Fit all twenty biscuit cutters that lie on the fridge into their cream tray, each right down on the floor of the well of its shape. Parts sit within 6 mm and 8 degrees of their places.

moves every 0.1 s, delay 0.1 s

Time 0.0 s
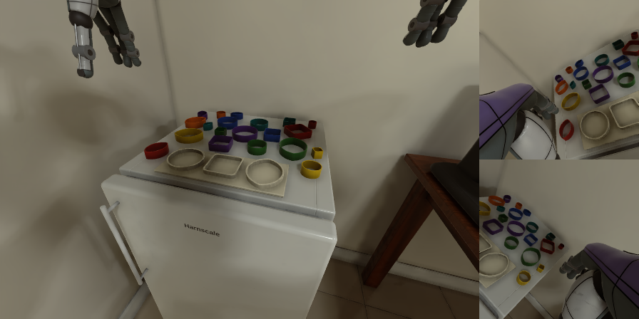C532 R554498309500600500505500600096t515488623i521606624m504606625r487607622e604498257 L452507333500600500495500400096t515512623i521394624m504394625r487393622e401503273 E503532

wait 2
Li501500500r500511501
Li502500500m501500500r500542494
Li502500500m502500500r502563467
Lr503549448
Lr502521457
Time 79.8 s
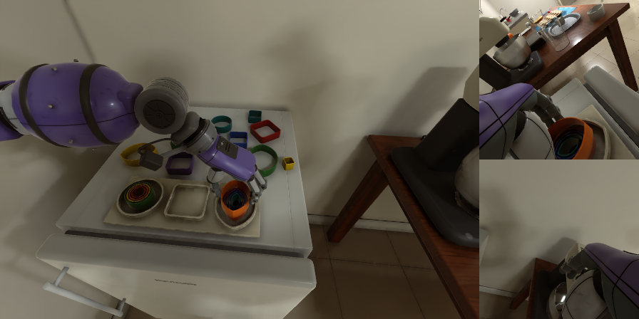C545 R585493290500600500544500590096t515488623i521606624m504606625r487607622e608497227 L498587312501600503401500513056t515489624i524418625m507418626r490457556e401535303 E526545

L500512500
L500507500
L500503500
hold
hold
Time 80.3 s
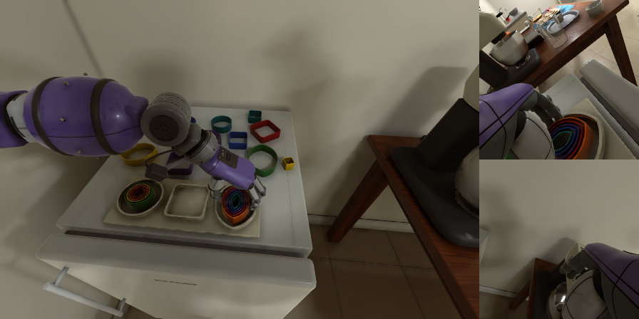C545 R585493290500600500544500590096t515488623i521606624m504606625r487607622e608497227 L498592312501600503401500512056t515489624i524418625m507418626r490457556e401536303 E526545

Lt500495500i500502500m500502499
L500499500t500499500i500499500m500500501
Lt500501500m500499500
Lt500502500i500499500m500499500
L500497500t500503500i500498500m500498500
L499494500t500504500i500497500m500497500
L499487500t500509500i500492500m500492500r500501504
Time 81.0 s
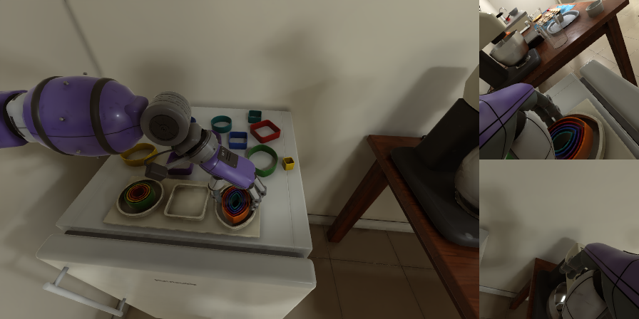C545 R585493290500600500544500590096t515488623i521606624m504606625r487607622e608497227 L498591312501600503401500513061t515492624i524415625m507415626r490457556e401536303 E526545

L500483501i500492500m500492499r500501505
L500484507500499500500r500501505
L498490514500498500500t500501500r500501505
L495495526500496500500r500501505
L493497538499494500500r500501504
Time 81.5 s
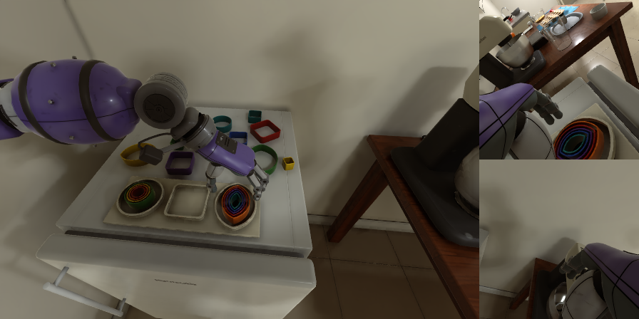C545 R585493290500600500544500590096t515488623i521606624m504606625r487607622e608497227 L497584316501600503401500511078t515499624i524407625m507407625r490459563e401534303 E526545

L492499550499492500500
L491500557500490500500e508498507
L490500560500490500500e512497510
L490500563500489500500
L490500563500490500500
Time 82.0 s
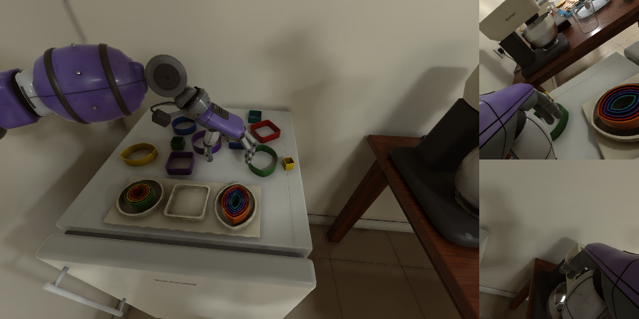C545 R585493290500600500544500590096t515488623i521606624m504606625r487607622e608498227 L492583344500600501400500494077t515499624i524407625m507407625r490460566e406534307 E526545

L490500562500490500500
L490500562500490500500
L490501562500489501500
L491503555501490501500
L492506549501492501500e533500515
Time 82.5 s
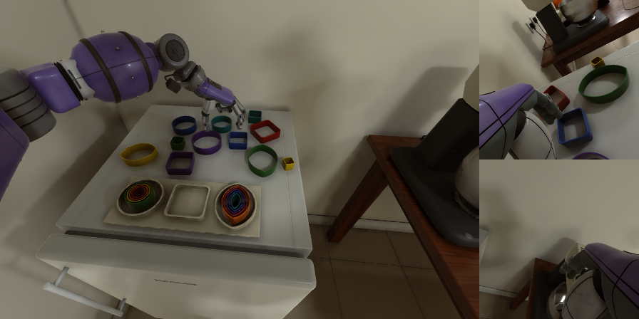C545 R585493290500600500544500590096t515488623i521606624m504606625r487607622e608497227 L487584377500600499403500476077t515499624i524407625m507407625r490460566e421536316 E526545

L494509536501494500500
L496510525501496500500
L498508513
hold
hold
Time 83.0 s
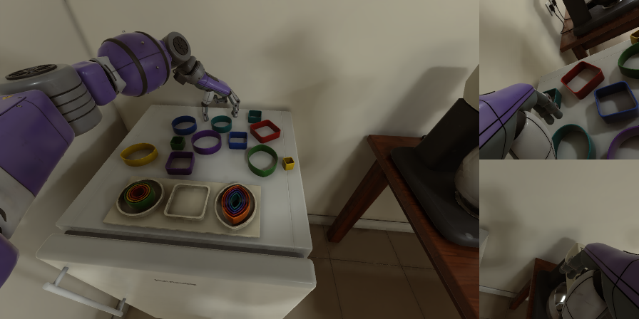C545 R585493290500600500544500590096t515488623i521606624m504606625r487607622e608497227 L484587391500600500405500469077t515499624i524407625m507407625r490460566e431537319 E526545

hold
L500510500t500497500i500504500m500503500
L501518500500499500500t500495500i500507500m500505500
L501517500t500495500i500507500m500505500
L500509500t500495500i500506500m500505500
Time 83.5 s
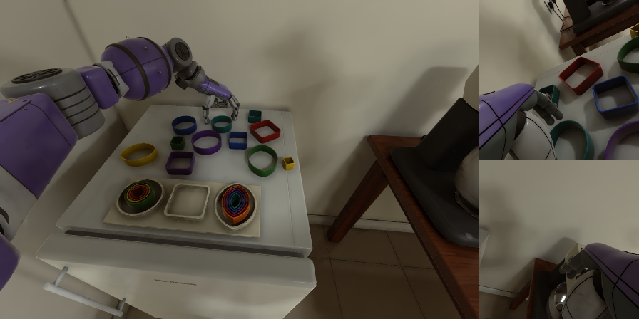C545 R585493290500600500544500590096t515488623i521606624m504606625r487607622e608497227 L484592391500600500405500468069t515496624i524412625m507411625r490460566e431539319 E526545

L500504500t500495500i500506500m500505500
Lt500501500i499501500m500505500
Lt500497500i499502500m500501500
L500499500t501491500i499504500m500502500r500500498
L500490500t501488500i500505500r500500497
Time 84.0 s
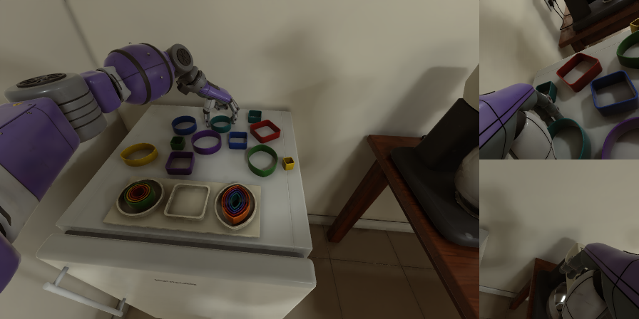C545 R585493290500600500544500590096t515488623i521606624m504606625r487607622e608497227 L484594391500600500405500468066t515495624i524415625m507414625r490460566e431540319 E526545

L500480499i500506500m500504500r500500497
L497472495t500490500r500500497
L493472489r500500497
L488479479r500500497e470488490
L483488469
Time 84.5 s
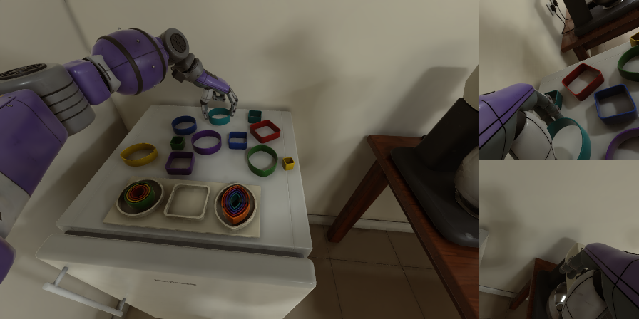C545 R585493290500600500544500590096t515488623i521606624m504606625r487607622e608497227 L483582387500600500405500468064t515494624i524415625m507414625r490460561e422535316 E526545

L478496460r500499497
L473499453
L472500451
L472501451r500499498
L472501450
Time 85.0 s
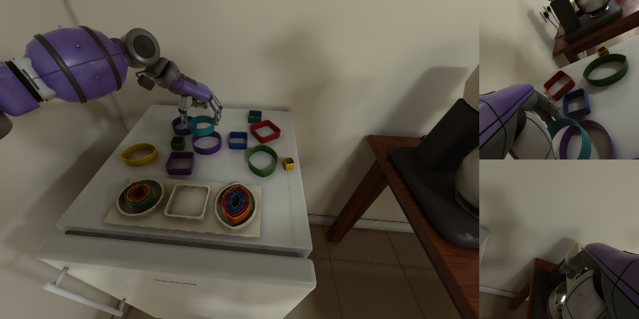C545 R585493290500600500544500590096t515488623i521606624m504606625r487607622e608498227 L470580365500600501405500468064t515494624i524415625m507414625r490459557e398533300 E526545

L471500450
L471500450
L471500450
L472501450e474490450
L472501451
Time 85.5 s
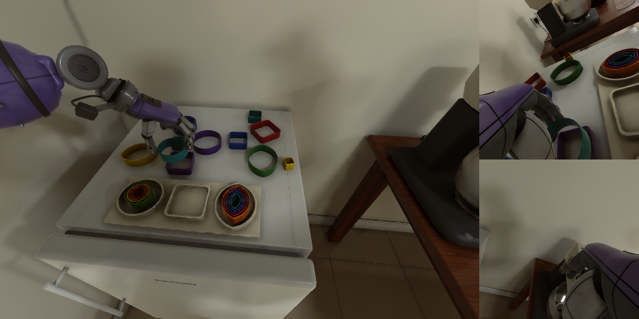C545 R585493290500600500544500590096t515488623i521606624m504606625r487607622e608498227 L455580339500600501405500467064t515494624i524415625m507414625r490458556e381527275 E526545

L474502455
L477503460
L484504471
L489505480
L494504490
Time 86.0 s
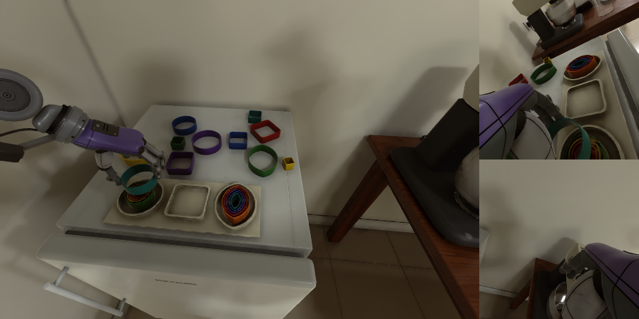C545 R585493290500600500544500590096t515488623i521606624m504606625r487607622e608498227 L444582319500600501405500468064t515494624i524415625m507414625r490458556e376523254 E526545

hold
hold
hold
L500502500
L500506499
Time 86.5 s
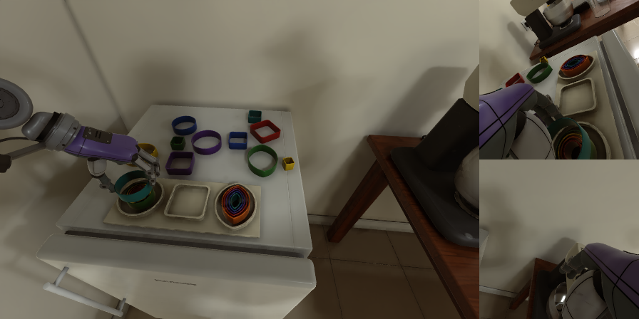C545 R585493290500600500544500590096t515488623i521606624m504606625r487607622e608498227 L443583317500600500405500468064t515494624i524415625m507414625r490458556e376523253 E526545

L500511500
L500514500
L500515500e501504504
L500514500
L500511500
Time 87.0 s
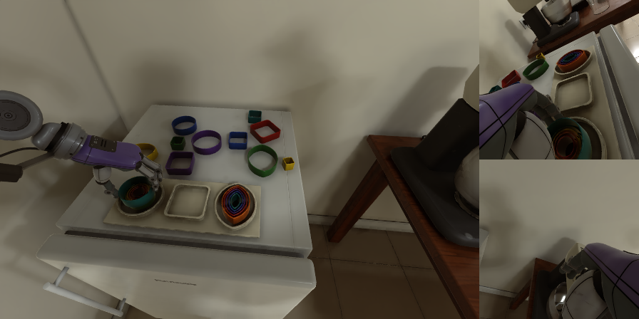C545 R585493290500600500544500590096t515488623i521606624m504606625r487607622e608497227 L443589317500600500405500468064t515494624i524415625m507414625r490458556e376523255 E526545

L500507500
L500503500
hold
hold
L500494500
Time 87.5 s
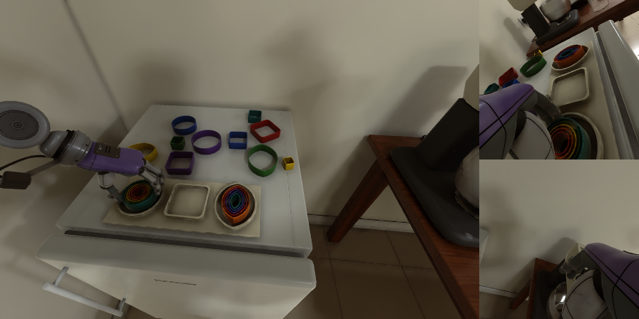C545 R585493290500600500544500590096t515488623i521606624m504606625r487607622e608497227 L443591317500600500405500468064t515494624i524415625m507414625r490458556e376523255 E526545

L500487500t502490500m499505499r500499500
L500480500
L500479499
L500486500
hold
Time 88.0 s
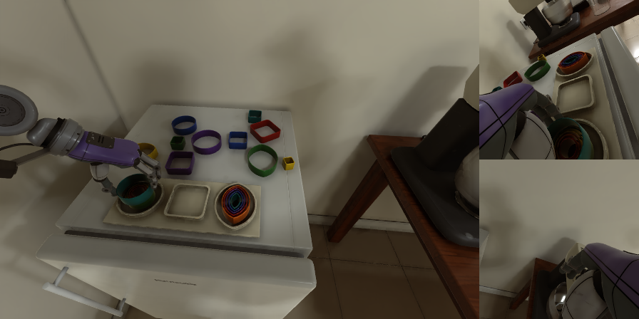C545 R585493290500600500544500590096t515488623i521606624m504606625r487607622e608497227 L443583317500600500405500468064t516494624i524415625m506415625r490457556e376523253 E526545

hold
L500500500
Lt499490500m500504500
L500502500501500499500
L501505501
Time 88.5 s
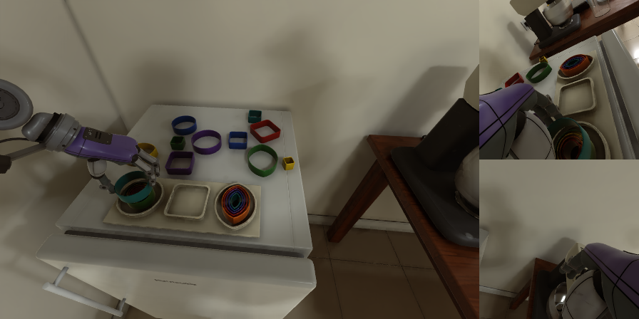C545 R585493290500600500544500590096t515488623i521606624m504606625r487607622e608497227 L443583317501600501405501468064t515494624i524415625m506415625r490457556e376523253 E526545

L501509501501500499500
L500513501
L500515500
L500515500
L500511500
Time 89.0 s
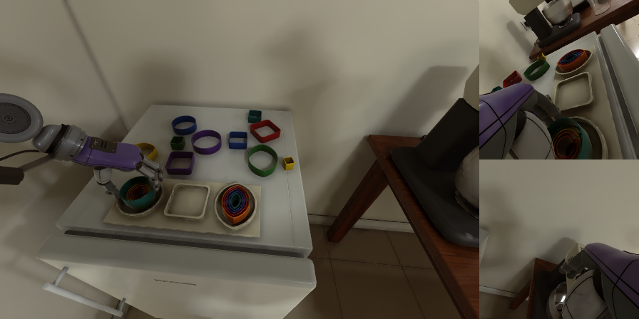C545 R585493290500600500544500590096t515488623i521606624m504606625r487607622e608497227 L443589317502600501405502468064t515494624i524415625m506414625r490457556e376523255 E526545

L499507500
L500503500
hold
L500501500
hold
Lt501492500i500504500m500503499
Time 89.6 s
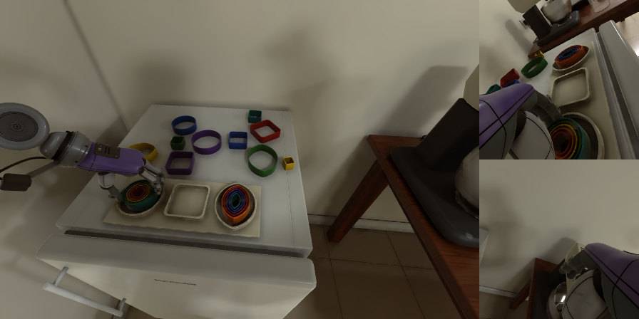C545 R585493290500600500544500590096t515488623i521606624m504606625r487607622e608497227 L443591317501600501405502468065t515494624i524415625m506414625r490457556e376523255 E526545

L500500500t500497500i500501500m500501500
L500499500t500501500i500499500m500499500
Lt500501500i500499500m500499500
Lt500502500i500498500m500498500
L500497500t500503500i500498500m500498500
L499494500t500507500i500493500m500494500r500501502e500503498
L500487500t501508500i500493500m500494500r500501505e499503495
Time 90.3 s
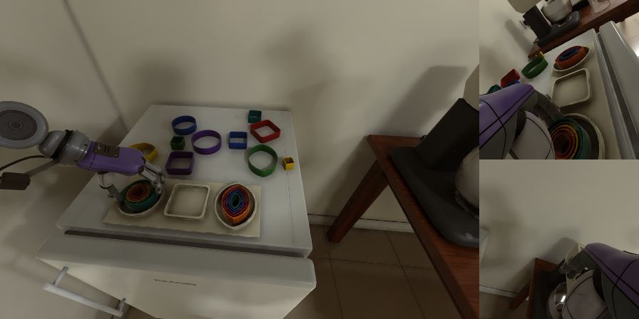C545 R585493290500600500544500590096t515488623i521606624m504606625r487607622e608497227 L443590317502600501405502468073t514498624i524410625m506410625r490457556e376523254 E526545

L500483500t501503500r500503506
L499485503500497500500r500502506
L498490506500492500500t500498500r500501505
L496495512500486500500
L493497517500479500500i499500500r500500502
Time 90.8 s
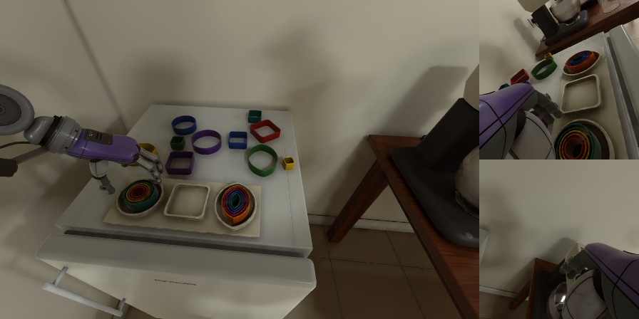C545 R585493290500600500544500590096t515488623i521606624m504606625r487607622e608497227 L442583320501600502410502457080t515500624i524406625m506406625r490460565e376522253 E526545

L491499523500473500500
L490499526500468500500e501496505
L489500528500466500500e502499510
L489500529500466500500e502502514
L489500529500465501500e503505519
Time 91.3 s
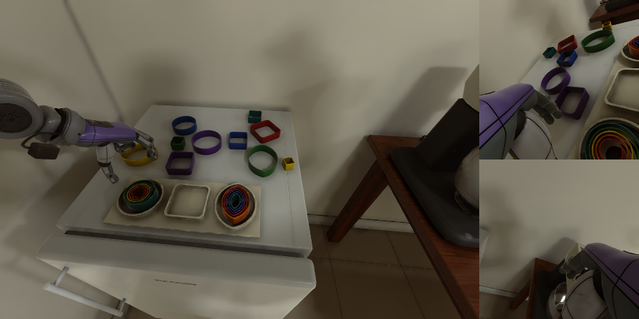C545 R585493290500600500544500590096t515488623i521606624m504606625r487607622e608498227 L437584333501600501446501416079t515500624i523406625m506406625r490460566e376521256 E526545

L489499530500465501500e504508523
L489500529500465500500
L489500528501466500500
L490502526501468501500
L491505523500472501500
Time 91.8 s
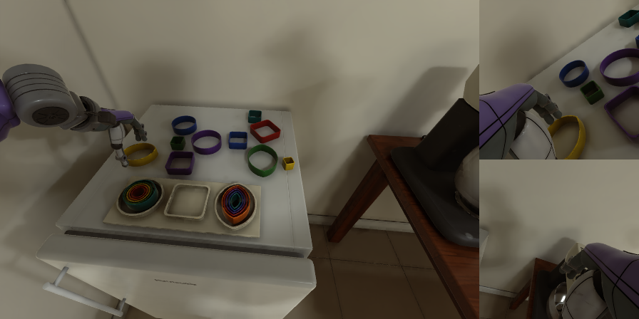C545 R585493290500600500544500590096t515488623i521606624m504606625r487607622e608497227 L431584348500600500506500400079t515500624i523406625m506406625r490460566e379525270 E526545

L493509517500480500500
L495510512500486500500
L497507505500493501500
hold
L500501500
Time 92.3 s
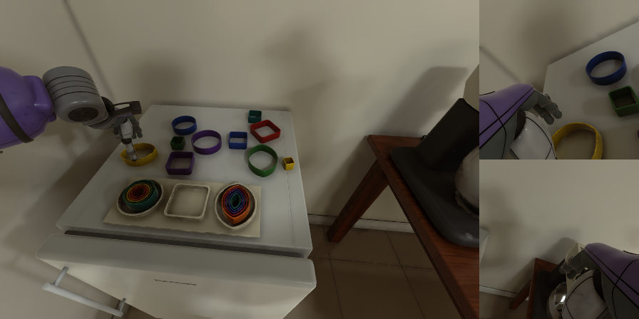C545 R585493290500600500544500590096t515488623i521606624m504606625r487607622e608497227 L429587353500600500528500404079t515500624i523406625m506406625r490460566e382527276 E526545

hold
L500502500t500497500i500504500m500503500
L500510500500499500500t500495500i500506500m500505500
L501517500t500495500i500506500m500505500
L501516500t500495500i500506500m500505500
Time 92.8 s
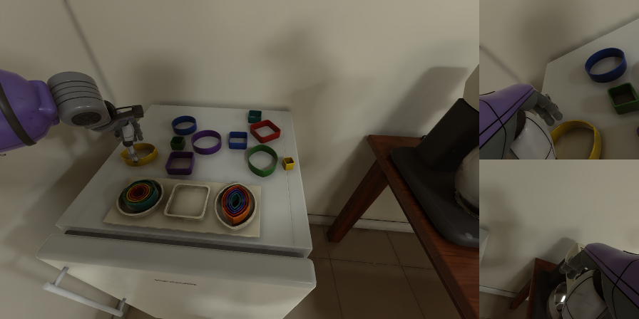C545 R585493290500600500544500590096t515488623i521606624m504606625r487607622e608497227 L429591353500600500528500404070t515496624i523411625m506410625r490460566e382528278 E526545

L500510500t500495500i500506500m500505500
Lt500499500i500501500m500505500
Lt500496500i500502500m500501500
Lt500490500i500504500m500502499r500500498
L500499499t500489500i500505500r500500497
L500491500t500489500i500506500m500504500r500500497
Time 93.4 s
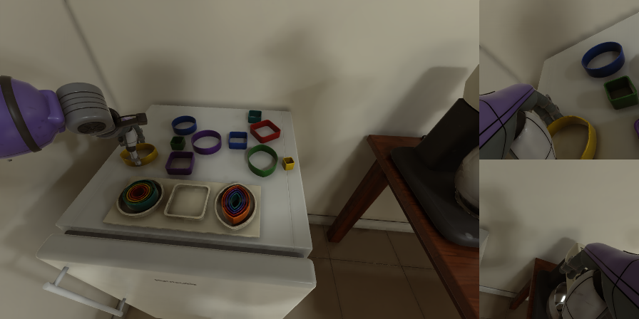C545 R585493290500600500544500590096t515488623i521606624m504606625r487607622e608497227 L429593353500600500528500404067t515495624i524414625m506413625r490460565e382528278 E526545

L501480500m500505500r500500497
L504473498500503500500r500500497
L509472494500507500500r500500497
L517479490500514500500
L524488486500520500500r500499497
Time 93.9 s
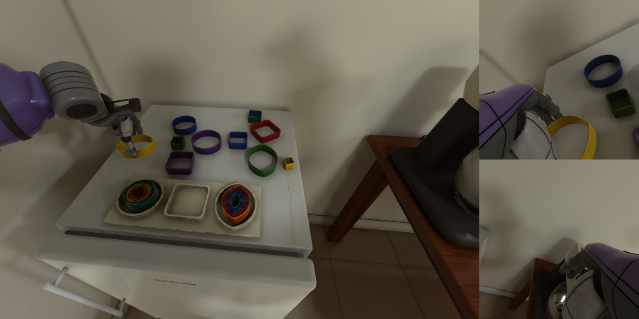C545 R585493290500600500544500590096t515488623i521606624m504606625r487607622e608497227 L432582352500600500521501402066t515494624i524414625m506413625r490460560e381526275 E526545

L532496481499526500500
L538499477499531500500e497502496
L540500475500533500500t501490500i499506500r500499499
L541499475500534499500
L541500475499534499500
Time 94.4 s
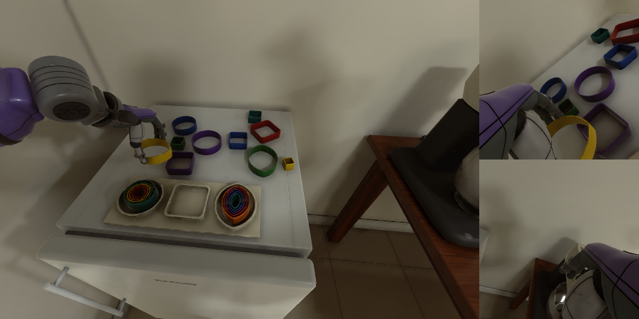C545 R585493290500600500544500590096t515488623i521606624m504606625r487607622e608498227 L450581341499600500470500405066t515494624i524414625m506413625r490458557e381527274 E526545

L541500475500534499500r500499499
L541501475500534500500
L541501475499533500500
L541500476499533499500
L540500476499533499500
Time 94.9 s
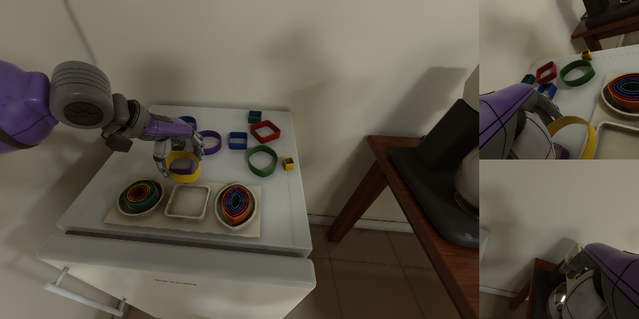C545 R585493290500600500544500590096t515488623i521606624m504606625r487607622e608498227 L471581327499600500420500439066t515494624i524414625m506413625r490457556e385529283 E526545

L541500475500534500500
L540501476500532500500
L537502478500530500500
L531502481499526500500e525507528
L523503486499520499500
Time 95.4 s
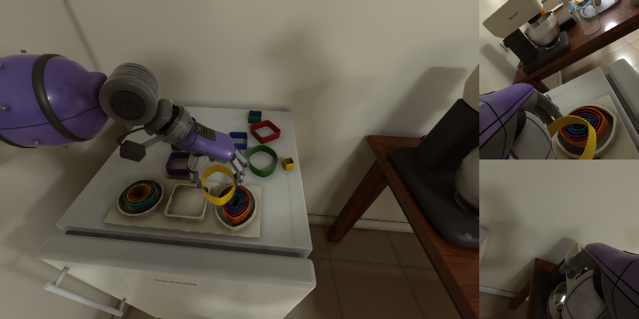C545 R585493290500600500544500590096t515488623i521606624m504606625r487607622e608498227 L492581315499600501400499493066t515494624i524414625m506413625r490457556e397534299 E526545

L516504490500513499500
L508504494500507500500
L503502498500502500500
hold
hold
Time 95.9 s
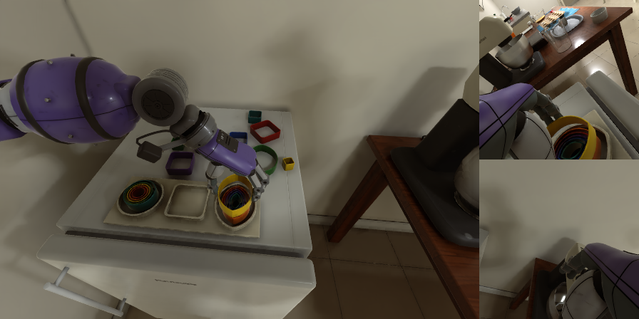C545 R585493290500600500544500590096t515488623i521606624m504606625r487607622e608498227 L498583311500600500401500510066t515494624i524414625m506413625r490457556e401535303 E526545

L500503501500498500500
L501507501500497500500
L500512500
L500514500500499500500
L500515500
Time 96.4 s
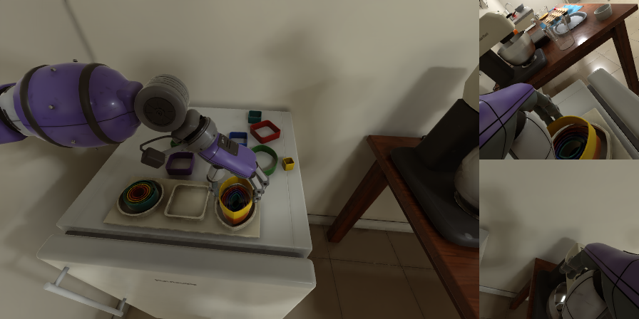C545 R585493290500600500544500590096t515488623i521606624m504606625r487607622e608498227 L498586312500600500400500508066t515494624i524414625m506413625r490457556e401537303 E526545

L500514500
L500512500
L500507500
L500504500
hold
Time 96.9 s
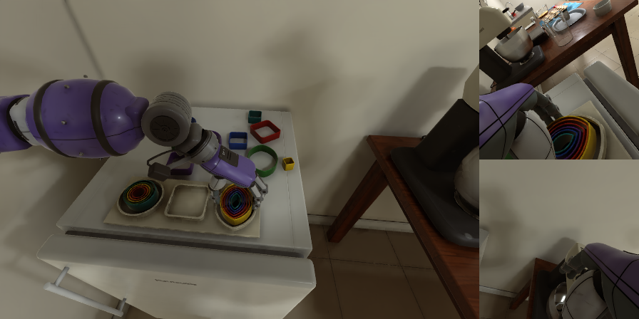C545 R585493290500600500544500590096t515488623i521606624m504606625r487607622e608498227 L498591312500600500400500507066t515495624i524414625m506414625r490457556e401538303 E526545

hold
L499503500t501495500i500503500m500502500
L499502500t500499500i500499500m500500501
Lt500501500m500499500
Lt500501500i500498500m500498500
L500499500t500502500i500498500m500497500
L500495500t500502500i500497500m500496500
L500488500t500507500i500491500m500491500r500501504
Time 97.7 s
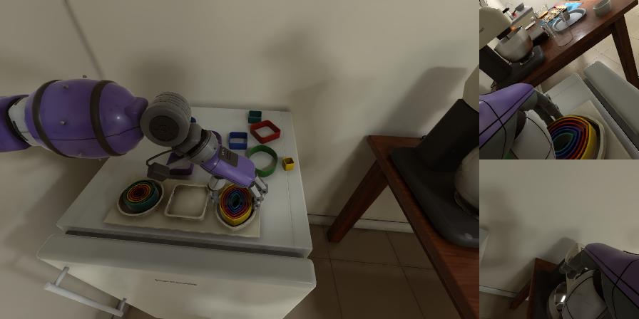C545 R585493290500600500544500590096t515488623i521606624m504606625r487607622e608498227 L498591312500600500400500507072t515498624i524411625m506410625r490457556e401538302 E526545

L499483501t500507500i500491500m500491500r500502506
L497484505500499500500r500502507
L494489512500497500500r500501505
L488495522500495500500r500501504
L482497532500494500500
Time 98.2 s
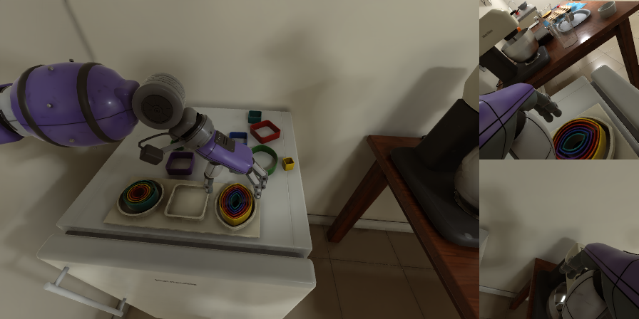C545 R585493290500600500544500590096t515488623i521606624m504606625r487607622e608498227 L495584317500600500400500503088t515505624i524402625m506402625r490460565e399536301 E526545

L476499541500492500500
L472500548500490500500
L470501552500489501500
L469500553500488501500e497496498
L471500552500489500500e501495502
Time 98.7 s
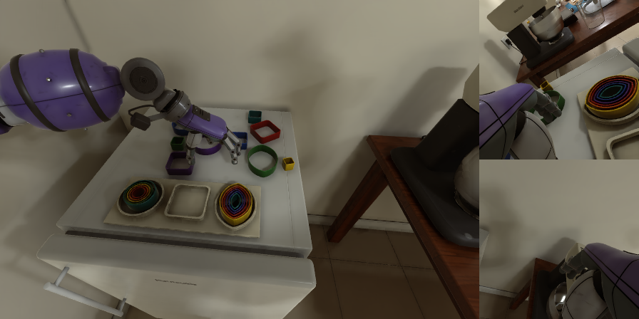C545 R585493290500600500544500590096t515488623i521606624m504606625r487607622e608498227 L481584341500600499401500485088t515505624i524402625m506402625r490460566e396534298 E526545

L470499553501489500500e504499504
L471500551501489500500
L470501552500488501500
L471500553500489501500
L471500552501489501500
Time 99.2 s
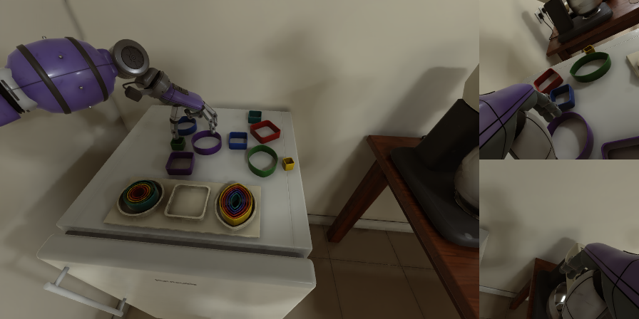C545 R585493290500600500544500590096t515488623i521606624m504606625r487607622e608498227 L465584369500600499406500466088t515505624i524402625m506402625r490460566e401535303 E526545

L473503547501490500500
L477506540501491500500
L483509531501493501500
L489510521501495501500
L495507511
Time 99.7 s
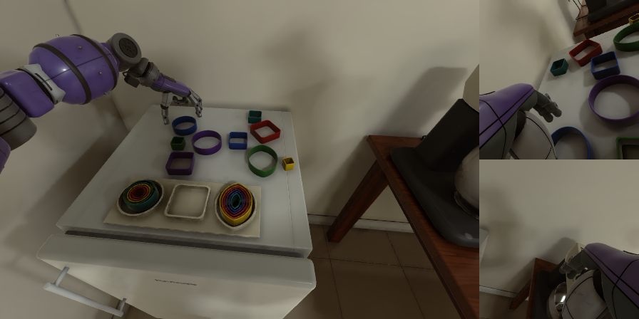C545 R585493290500600500544500590096t515488623i521606624m504606625r487607622e608498226 L454587388500600499412500453088t515505624i524402625m506402625r490460566e410538310 E526545

hold
hold
hold
L500510500t500493500i500506500m500506500e499499499
L500518500
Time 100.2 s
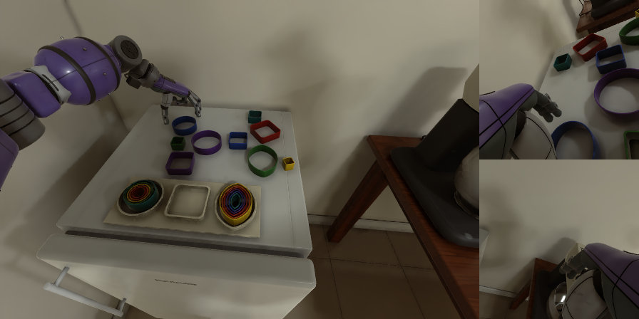C545 R585493290500600500544500590096t515488623i521606624m504606625r487607622e608498227 L454589389500600500412500452084t515503624i524404625m506403625r490460566e411538310 E526545

L500516500t500494500i500506500m500506500
L500509500t499494500i500506500m500506500
L500504500t499498500i500501500
Lt500495501i500503501m500501501
Lt501490501i499505501m500502501r500499498
L500500500t501488501m500504501r500500497
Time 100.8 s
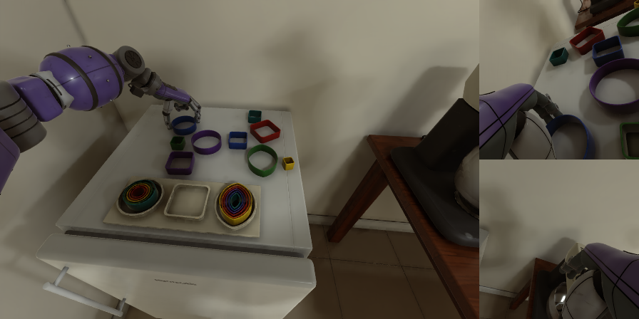C545 R585493290500600500544500590096t515488623i521606624m504606625r487607622e608497227 L453593389500600500412500452075t515499624i524409625m506408625r490460565e411539310 E526545

L500491500m500504499r500500497
L500481499i500506500r500500497
L499473494r500500497
L498472487500501500500r500500497
L497479476500502500500
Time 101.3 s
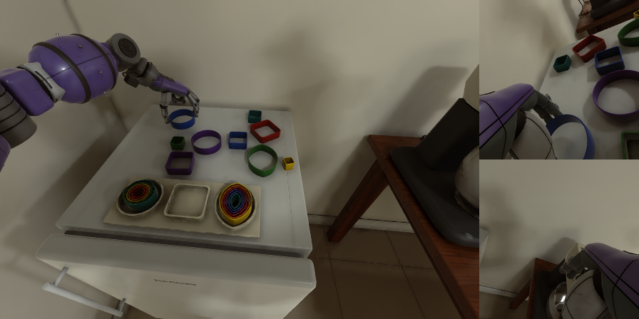C545 R585493290500600500544500590096t515488623i521606624m504606625r487607622e608497227 L453584386500600500412500453074t515498624i524409625m506409625r490460560e407535308 E526545

L495488467500502500500m500504500r500499497
L493496455500503500500
L492499447499504500500
L491500444499504499500r500499499
L491500442499504499500
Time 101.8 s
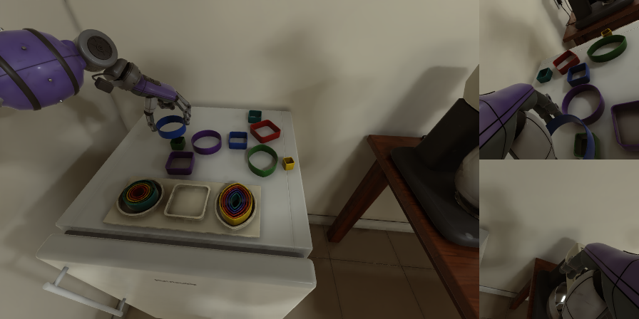C545 R585493290500600500544500590096t515488623i521606624m504606625r487607622e608497227 L450580363499600501409500458074t515498624i524409625m506409625r490459557e390531291 E526545

L491500442499504500500
L492500442499504500500r499499499
L492500444499504499500e481487456
L491501444499505499500e485489456
L492502449499504499500e488489457
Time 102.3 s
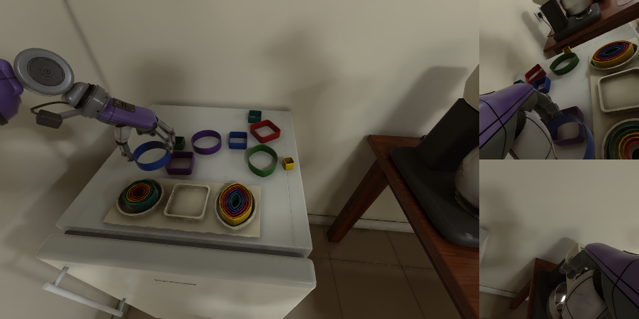C545 R585493290500600500544500590096t515488623i521606624m504606625r487607622e608497227 L445580333500600501407500464074t515498624i524409625m506408625r489457556e379524268 E526545

L493503455499503500500e492490462
L495504466499502500500e496493472
L497505477499502500500e498497482
L499504489
L499501497
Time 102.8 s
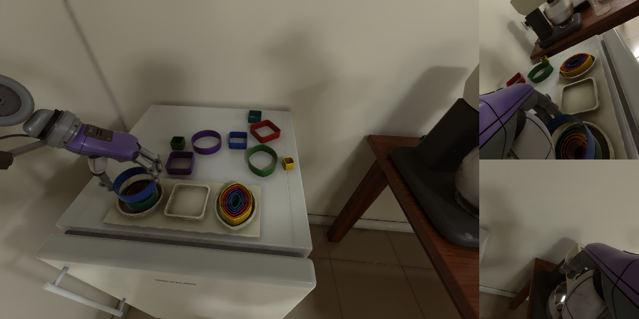C545 R585493290500600500544500590096t515488623i521606624m504606625r487607622e608497227 L443582317499600501405500468074t515498624i524409625m506409625r489457556e376521254 E526545

hold
hold
L500503501499500499500
L500506501498500499500
L500510500
L500513500
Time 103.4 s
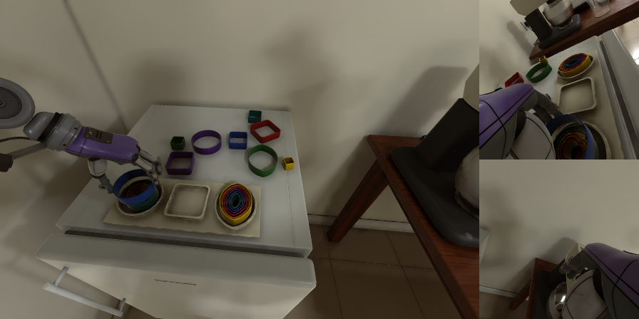C545 R585493290500600500544500590096t515488623i521606624m504606625r487607622e608497227 L443584317501600498405500468074t515498624i524409625m506409625r489457556e376521255 E526545

L500515500
L500515500
L500512500
L500507500
L500503500t502490500i498506500
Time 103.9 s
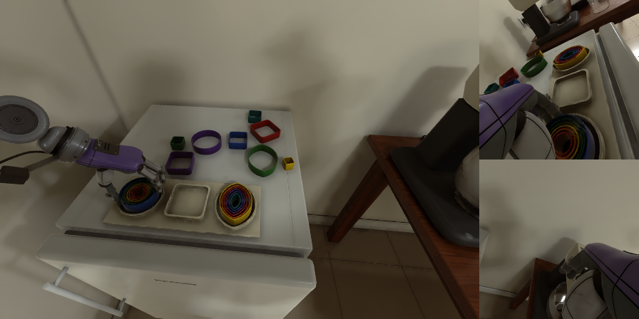C545 R585493290500600500544500590096t515488623i521606624m504606625r487607622e608497227 L443591317500600498405500468074t515498624i524409625m506409625r489457556e376521257 E526545

hold
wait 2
Lt500492501i500504501m500503501
L500500500t500497500i500501500m500501500
Lt500501500i500499500m500499500
L500499500t500501500i500499500m500498500
